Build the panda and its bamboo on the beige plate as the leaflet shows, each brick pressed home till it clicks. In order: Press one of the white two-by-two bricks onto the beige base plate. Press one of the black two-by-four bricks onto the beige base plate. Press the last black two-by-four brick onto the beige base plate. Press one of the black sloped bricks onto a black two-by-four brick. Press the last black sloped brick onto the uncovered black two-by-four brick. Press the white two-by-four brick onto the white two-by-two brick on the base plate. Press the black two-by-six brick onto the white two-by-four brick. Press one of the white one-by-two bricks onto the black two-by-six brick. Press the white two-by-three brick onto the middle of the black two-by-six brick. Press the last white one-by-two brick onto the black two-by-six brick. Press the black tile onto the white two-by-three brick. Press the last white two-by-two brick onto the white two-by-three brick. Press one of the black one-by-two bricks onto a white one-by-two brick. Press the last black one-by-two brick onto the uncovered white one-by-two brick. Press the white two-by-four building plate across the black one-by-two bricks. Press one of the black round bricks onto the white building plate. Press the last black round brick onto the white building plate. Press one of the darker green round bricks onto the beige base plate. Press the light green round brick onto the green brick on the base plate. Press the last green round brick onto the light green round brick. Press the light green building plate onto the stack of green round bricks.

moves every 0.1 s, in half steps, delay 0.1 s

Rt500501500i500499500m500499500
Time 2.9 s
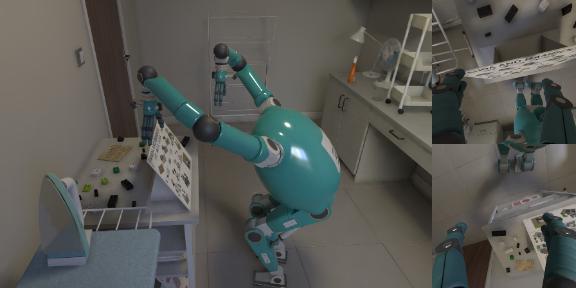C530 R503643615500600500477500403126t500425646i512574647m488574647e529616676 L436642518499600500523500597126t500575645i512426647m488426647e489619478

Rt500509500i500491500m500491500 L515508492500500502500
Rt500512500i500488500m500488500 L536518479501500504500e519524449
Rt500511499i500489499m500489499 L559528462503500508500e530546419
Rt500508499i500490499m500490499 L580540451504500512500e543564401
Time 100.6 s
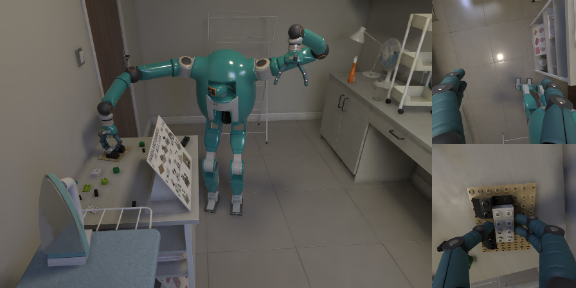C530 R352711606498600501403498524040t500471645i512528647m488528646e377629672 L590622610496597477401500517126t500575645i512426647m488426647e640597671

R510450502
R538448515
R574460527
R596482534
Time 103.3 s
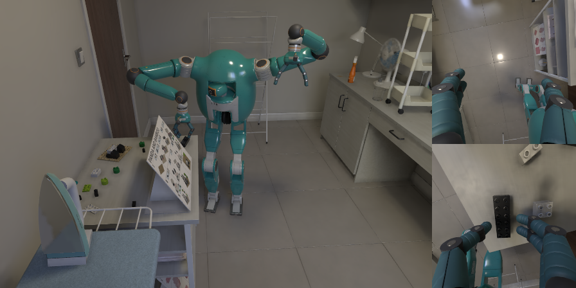C530 R448710637500600500402500521042t500470645i512529647m488529646e382629662 L590622610496597478401500517126t500575645i512426647m488426647e640598670

R504534501
R503538500e505518493
R500532500e503512495
R500520500
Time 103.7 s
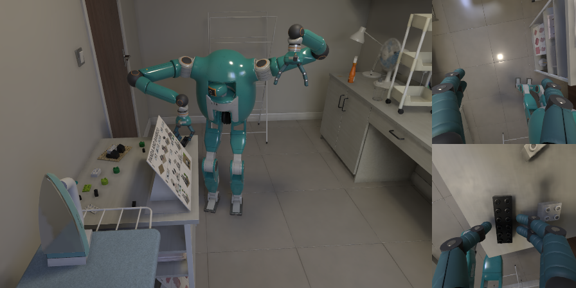C530 R449715637500600500402500521042t500470645i512529647m488529646e383632661 L590622610496597478401500517126t500575645i512426647m488426647e640598670

hold
hold
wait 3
Rt500507500i500492500m500492500
Rt500511500i500488500m500489500
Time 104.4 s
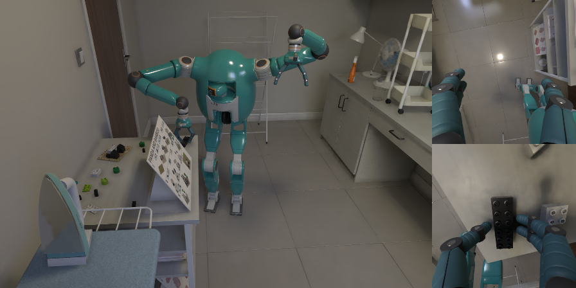C530 R449718637500600500402500521042t500470645i512529647m488529646e384633660 L590622610496597478401500517126t500575645i512426647m488426647e640598670

Rt500511500i500488500m500489500
Rt500501500i500499500m500499500
Rt500509497i500493497m500494498
Rt500518492i500486494m500487495
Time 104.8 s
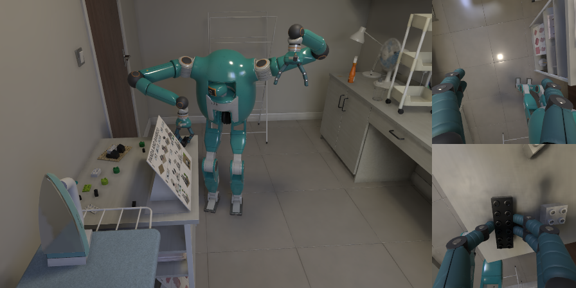C530 R449718637500600500402500521029t500476646i512522647m488522647e384633660 L590622610496597478401500517126t500575645i512426647m488426647e640598670

Rt500522490i500483493m500484494
Rt500521491
R492488497500504500500t500522491i500482493m500482494
R479470492500510500500
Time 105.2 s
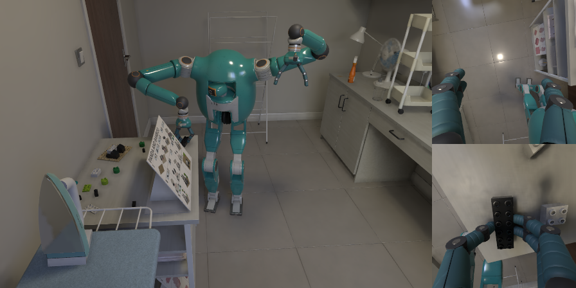C530 R449718637500600500402500521026t500478644i512521646m488521646e384633660 L590622610496597478401500517126t500575645i512426647m488426647e640598670

R454458485498526499500
R426460477500550500500
R410468471501566498500
R413474471501572498500
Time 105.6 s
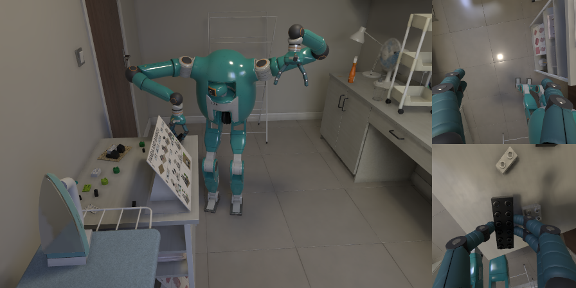C530 R439710634500600500409500541026t500478644i512521646m488521646e379626668 L590622610496597478401500517126t500575645i512426647m488426647e640598670

R421478474500574500500
R427480475500574503500e487474535
R430482478502574501500e492476529
R435482478500574500500
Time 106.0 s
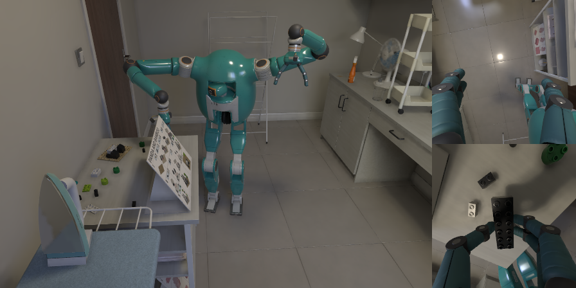C530 R422705629500600500444500583026t500478644i512521646m488521646e374620679 L590622610496597478401500517126t500575645i512426647m488426647e640598671

R436484479500574500500
R436486479500574500500
R437488478500572500500
R437490478500572500500
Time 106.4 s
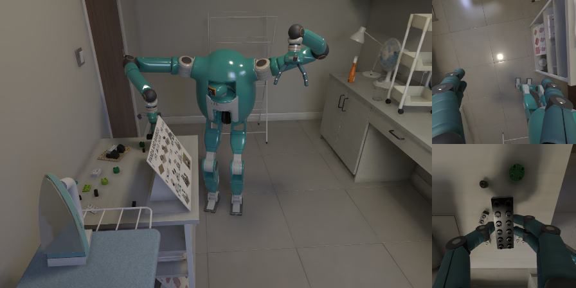C530 R406701624501600500503500600026t500478644i512521646m488521646e373617685 L590622610496597478401500517126t500575645i512426647m488426647e640597671

R437494478502574501500
R436496479500574503500
R436498479499574502500
R435498478500574500500e500496500
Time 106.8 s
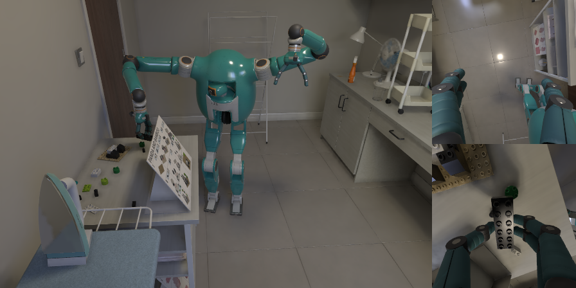C530 R392700619500600500555500584026t500478644i512521646m488521646e372617686 L590622610496597478401500517126t500575645i512426647m488426647e640597671

R433500477500574500500e502500494
R431500476500572500500e502504490
R427502475500572500500
R424502473500574500500
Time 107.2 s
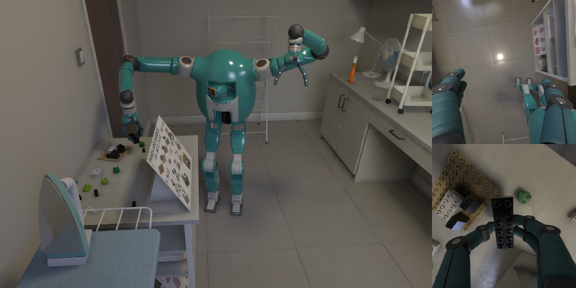C530 R377700615501600500591499542026t500478644i512521646m488521646e373618684 L590622610496597477401500517126t500575645i512426647m488426647e640598670

R418504471502572501500
R410504468499570502500
R419508472499558502500
R441512480500536500500
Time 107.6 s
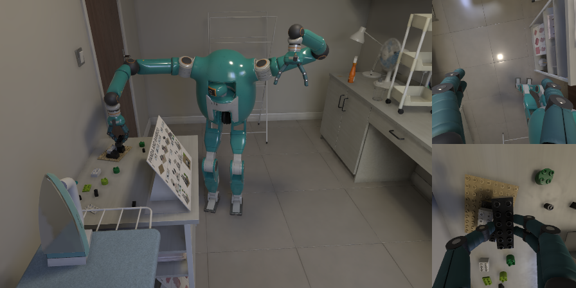C530 R361701609500600500600500496026t500478644i512521646m488521646e374621679 L590622610496597477401500517126t500575645i512426647m488426647e640598670

R465512487500518500500
R482508495500508503500
hold
R497500500
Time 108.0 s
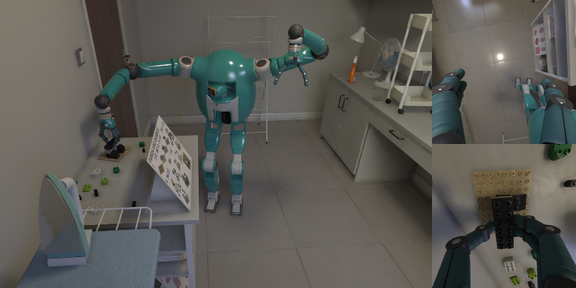C530 R352703607500600500597500478026t500478644i512521646m488521646e376625674 L590622610496597478401500517126t500575645i512426647m488426647e640598670

hold
hold
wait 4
R503504500498502499500
R506506499497502498500
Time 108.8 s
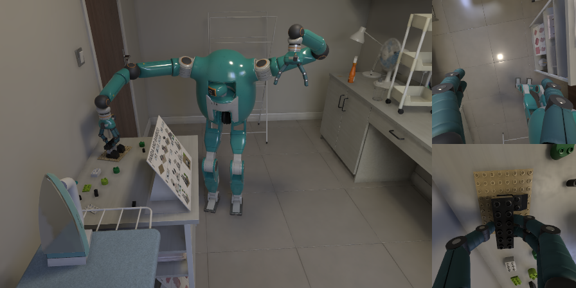C530 R351703607500600500597500478026t500478644i512521646m488521646e376625674 L590622610496597478401500517126t500575645i512426647m488426647e640598670

R504506498497502498500
R501506498
R500508500
R500508500
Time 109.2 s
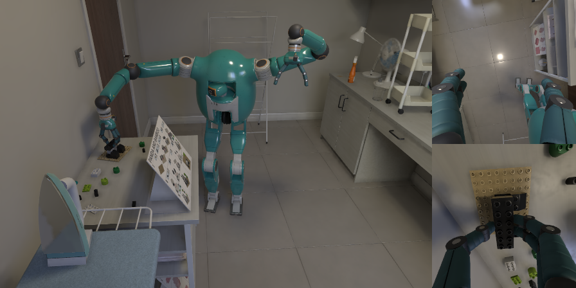C530 R352704606501600498597499476026t500478644i512521646m488521646e376625674 L590622610496597478401500517126t500575645i512426647m488426647e640598670

R500510500
R502510501
R502512501
R500518500
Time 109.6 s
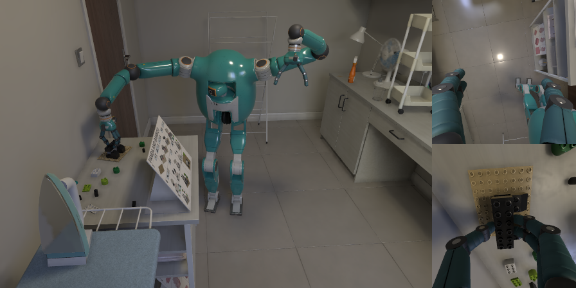C530 R352706606501600498597499476026t500478644i512521646m488521646e376626674 L590622610496597478401500517126t500575645i512426647m488426647e640598670

R500528500
R502538501
R502536501
R502530501
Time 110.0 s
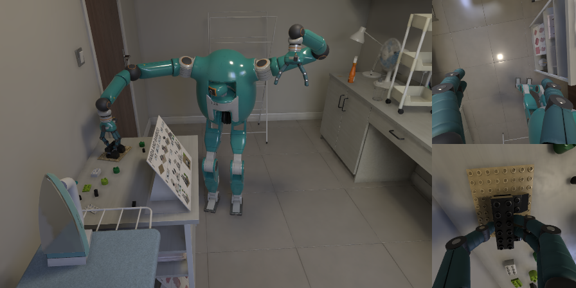C530 R352707606500600497597499476025t500479644i512521645m488521646e376627674 L590622610496597477401500517126t500575645i512426647m488426647e640597670

R502520501
R502510501
R500508500
hold
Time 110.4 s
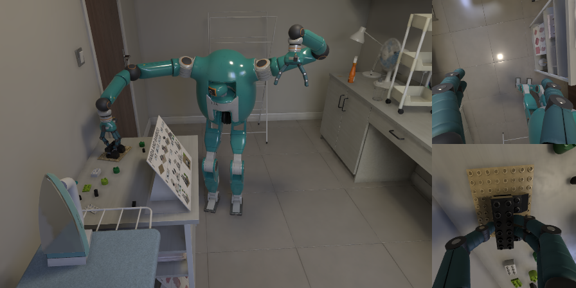C530 R352707606501600498597499476025t500478644i512521645m488521646e376627674 L590622610496597478401500517126t500575645i512426647m488426647e640598670

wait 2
R500504500t500517494i500486496m500487496
R500502500t500506498i500495499m500495499
R500502500t500499500i500501500m500501500
Rt500498500i500502500m500502500
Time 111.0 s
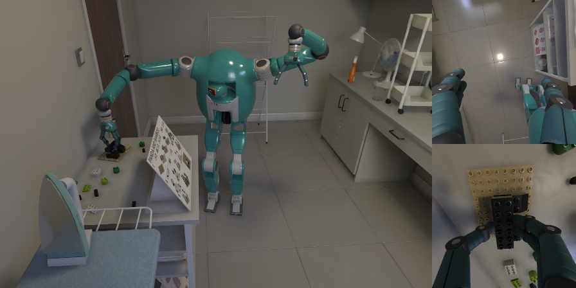C530 R352707606501600498597499477028t500477644i512522646m488522646e376627674 L590622610496597478401500517126t500575645i512426647m488426647e640598670

Rt500497500i500503500m500503500
Rt500498500
R500498500
R500490500t500499500i500502500m500502500
R502468501t500498500
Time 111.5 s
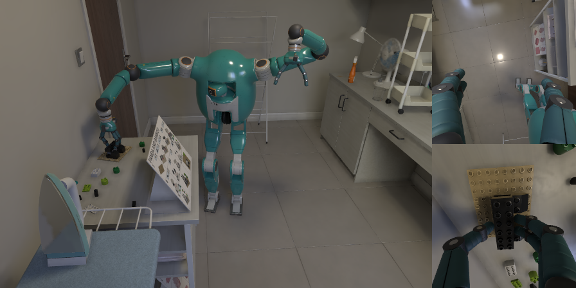C530 R352707606501600498597499476033t500474644i512525646m488525646e376627674 L590622610496597477401500517126t500575645i512426647m488426647e640598670

R510448502500498500500t500498501i500502500m500502500
R545450505500492500500
R584468510502484501500t500499501e493464527
R607494512502472501500e496470519
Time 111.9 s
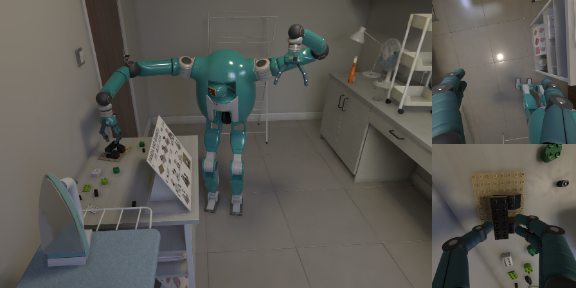C530 R359697607501600498598499480037t500472645i512527646m488527646e374620679 L590622610496597477401500517126t500575645i512426647m488426647e640597670

R611512512500464500500e498486510
R613522513500458500500
R613522513500456500500
R614524512500454500500
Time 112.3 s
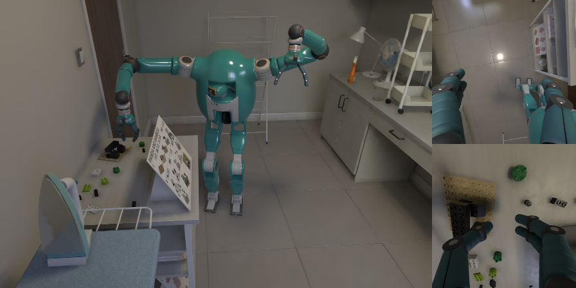C530 R380699609500600498600500504038t500472646i512527646m488527646e374618680 L590622610496597478401500517126t500575645i512426647m488426647e640598670

R614524512503452500500
R613524513503452500500
R611522512500456500500
R610522511500462500500
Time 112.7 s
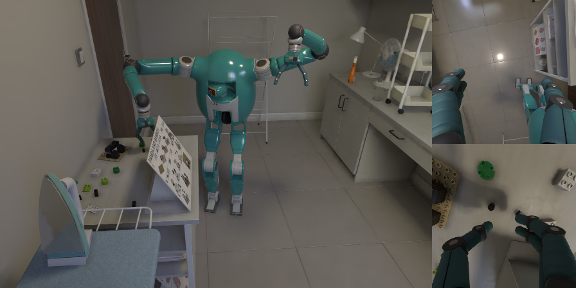C530 R405704611500600500592500538038t500472646i512527646m488527646e376621675 L590622610496597478401500517126t500575645i512426647m488426647e640598670

R602520511500468500500e525516451
R579516509500478500500e520510461
R554512506501486498500
R529508504
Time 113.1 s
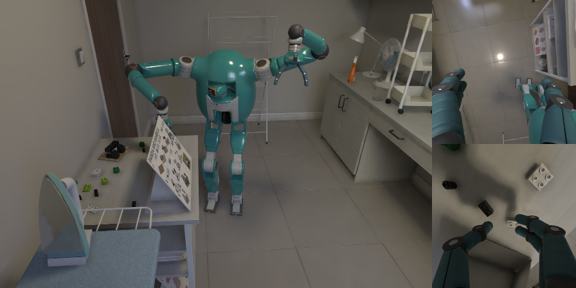C530 R426708613500600499581501559038t500472646i512527646m488527646e380624666 L590622610496597478401500517126t500575645i512426647m488426647e640598670

R512502501500498500500
R504500501
hold
hold
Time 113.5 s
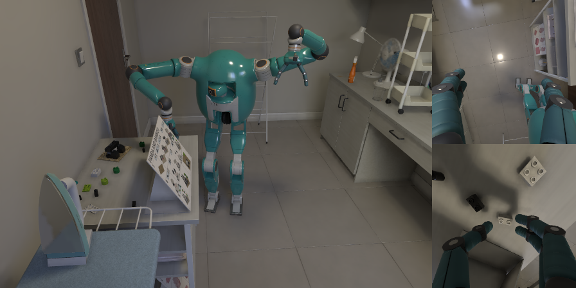C530 R430709614500600500579500561038t500472646i512527646m488527646e381625664 L590622610496597477401500517126t500575645i512426647m488426647e640598670

hold
R502518501
R504536501
R503542502
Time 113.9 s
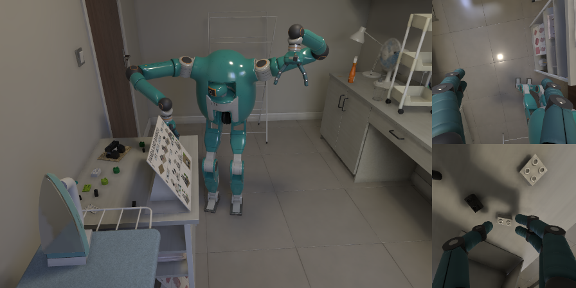C530 R430713614500600500579500561038t500472646i512527646m488527646e382627663 L590622610496597478401500517126t500575645i512426647m488426647e640598670

R503536500
R502522501
hold
hold
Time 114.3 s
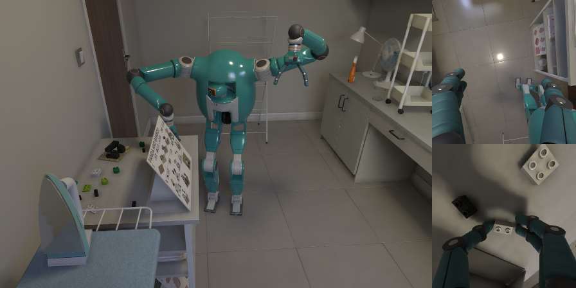C530 R431718614500600500579500561038t500472646i512527646m488527646e382630662 L590622610496597478401500517126t500575645i512426647m488426647e640598670

hold
Rt500509500i500493500m500492500
Rt500512500i500489500m500489500
Rt500512500i500489500m500489500
Rt500501500i500496501m500499500
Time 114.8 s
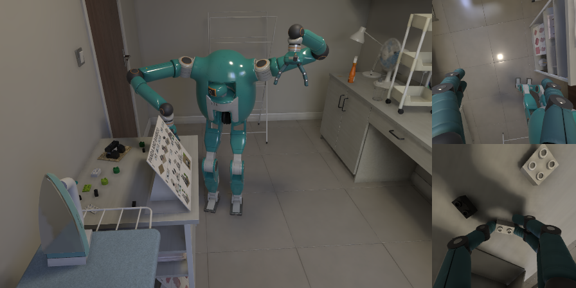C530 R431718614500600500579500561025t500479646i512520646m488522647e382630662 L590622610496597478401500517126t500575645i512426647m488426647e640598670

Rt500506497i500500499m500494498
Rt500513494i500496497m500489496
Rt500517493i500492496m500485495
Rm500484494
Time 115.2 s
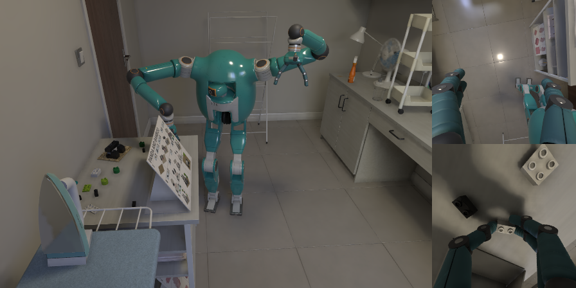C530 R431718614500600500579500561021t500481645i512515645m488523647e382630662 L590622610496597478401500517126t500575645i512426647m488426647e640598670

R493490500t500515494i500494498m500481493
R481470499
R455452498500506500500i500498500m500479493
R425450499500514500500
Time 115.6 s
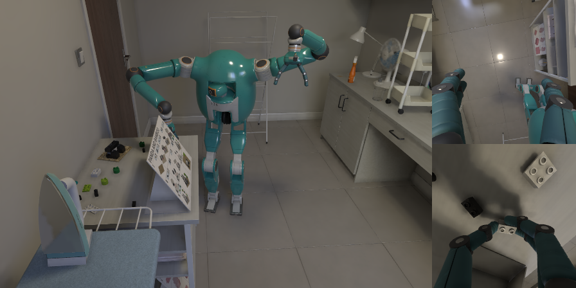C530 R428714614500600500579500561016t500483644i512508642m488524647e381628663 L590622610496597478401500517126t500575645i512426647m488426647e640598670

R404454498500522500500
R396456498501526498500e478464553
R394460498503528500500e481464551
R392464497502530501500
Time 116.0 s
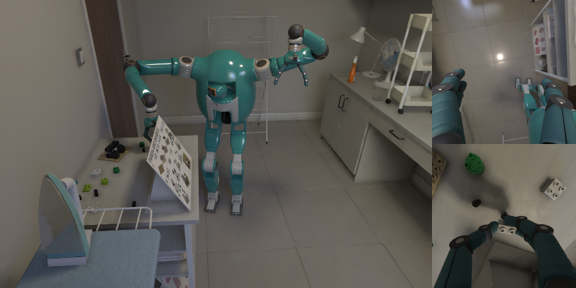C530 R407703614501600500588499547016t500483644i512508643m488524647e376621675 L590622610496597477401500517126t500575645i512426647m488426647e640598670

R389470498500530500500
R389478498500532500500
R387484497499532502500
R387492497499530502500
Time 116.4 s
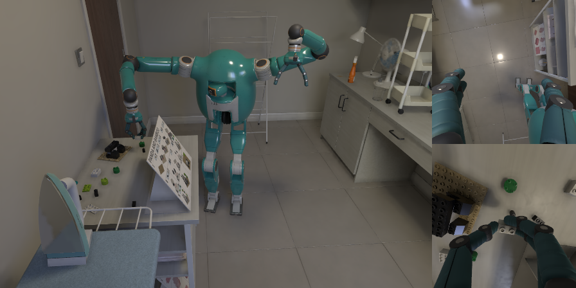C530 R383697614501600500597499525016t500483644i512508643m488524647e373617683 L590622610496597478401500517126t500575645i512426647m488426647e640597671

R389496498500526500500
R392500497502522501500t500513495
R411504498502516501500
R440508499499510502500
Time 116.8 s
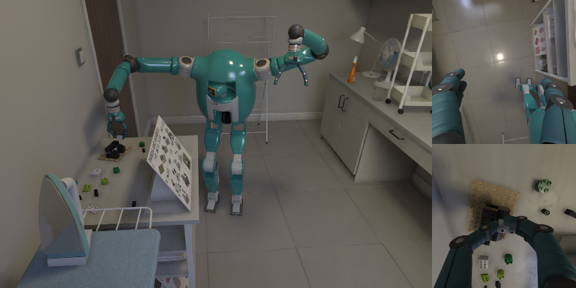C530 R358697614501600501600499506016t500483644i512508643m488524647e373619683 L590622610496597478401500517126t500575645i512426647m488426647e640597671

R467510499
R484506498
R493502500
hold
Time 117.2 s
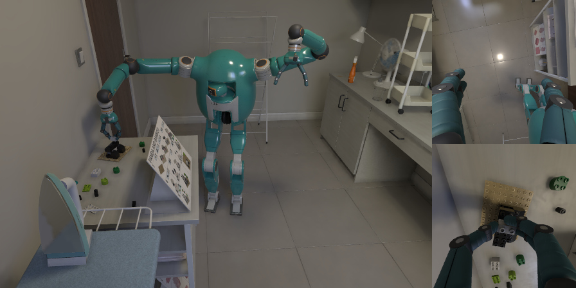C530 R353698613500600500600500504016t500483644i512508643m488524647e373620682 L590622610496597478401500517126t500575645i512426647m488426647e640597671

hold
R500500500
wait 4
R498506499497496493500
R497512498495494487500
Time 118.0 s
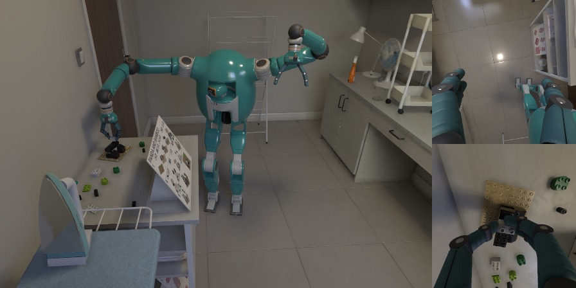C530 R353698613500600500600500504016t500483644i512508643m488524647e373620682 L590622610496597478401500517126t500575645i512426647m488426647e640597671

R496512499495494489500t500512496m500478492
R498508499
R500508500
R503510500
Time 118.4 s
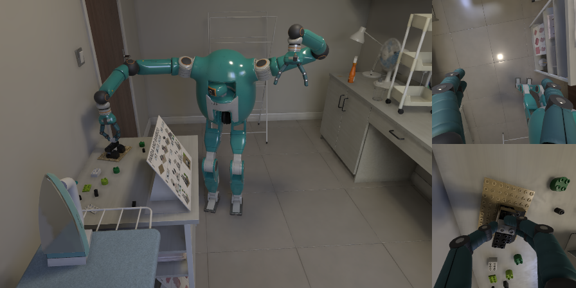C530 R352700613506600497600494508016t500482645i512508643m488524647e373622682 L589622610496597478401500517126t500575645i512426647m488426647e640597671

R500514500
R502518501
R502518501
R502514501501500498500
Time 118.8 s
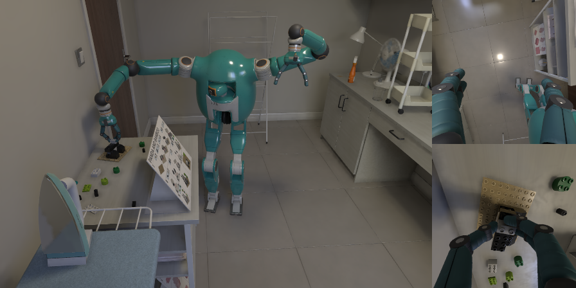C530 R352702613506600497600494508016t500483645i512508643m488524647e373623682 L590622610496597477401500517126t500575645i512426647m488426647e640597671

hold
hold
R502510501
R502508501
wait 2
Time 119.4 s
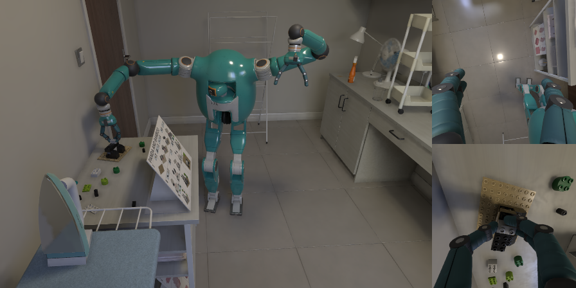C530 R352702613506600497599494508016t500482645i512508643m488524647e373623682 L590622610496597478401500517126t500575645i512426647m488426647e640597670

R502504501t500506498m500489497
R502500501t500501500m500499500
Rt500499500i500502500m500501500
Rt500497500i500503500m500502500
R500498500t500496500i500505501m500503500
R500492500t500491500i500513502m500507500
R500474500t500483500i500523503m500515499e500482503
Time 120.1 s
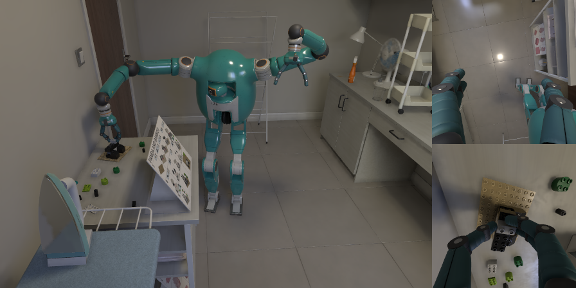C530 R352702613507600497599494508022t500479645i512510643m488527647e373623682 L590622610496597478401500517126t500575645i512426647m488426647e640598670

R500458500i500522502m500511499
R500452500t500490500i500516501m500505499
R500458500i500508501
R498476499i500504501m500499500
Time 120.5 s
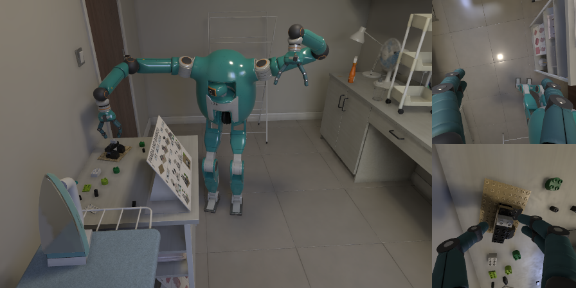C530 R352694613507600497599493508055t500463645i512533646m488538646e373619683 L590622610496597477401500517126t500575645i512426647m488426647e640598670

hold
hold
hold
hold
B502503499
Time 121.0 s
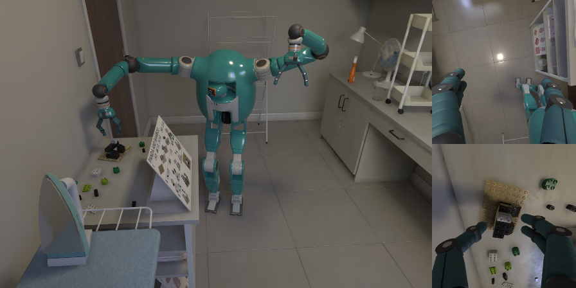C530 R352691613507600497599493508058t500462645i512537647m488538646e373618683 L590622610496597478401500517126t500575645i512426647m488426647e640598670

B505508497
B508514494
B511519492
B515524490
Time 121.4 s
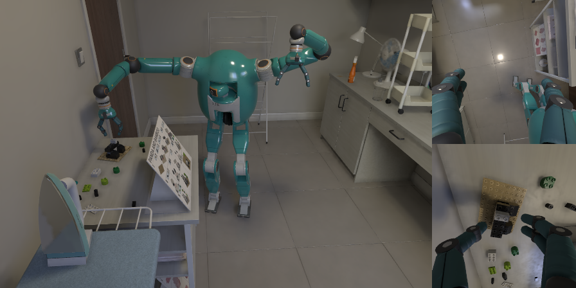C530 R354691612507600497600493507058t500462645i512537647m488538646e376618682 L592622606496597477402500518126t500575645i512426647m488426647e642598667

B517528489
R501500498 B519532488
B521534486
B522535485
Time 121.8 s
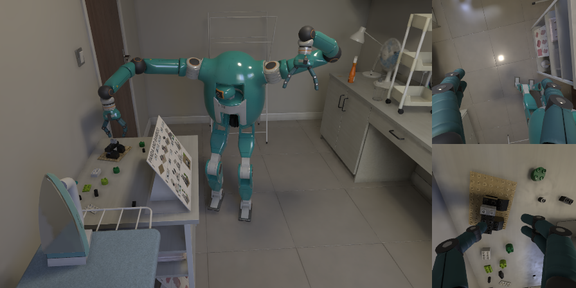C530 R364691607507600497600493503058t500462645i512537647m488538646e388618676 L600622592495597478402500522126t500575645i512426647m488426647e653598649

B522536485
B521536486
B521534486
B519532487
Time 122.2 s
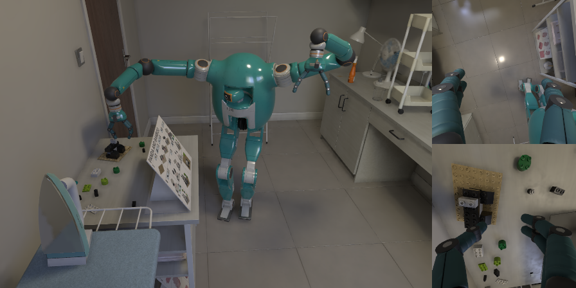C530 R372691602507600497600493499058t500462645i512537647m488538646e397618671 L608622578494597478403500526126t500575645i512426647m488426647e662598636

B518529488
B515526490
B513521492
B510516494
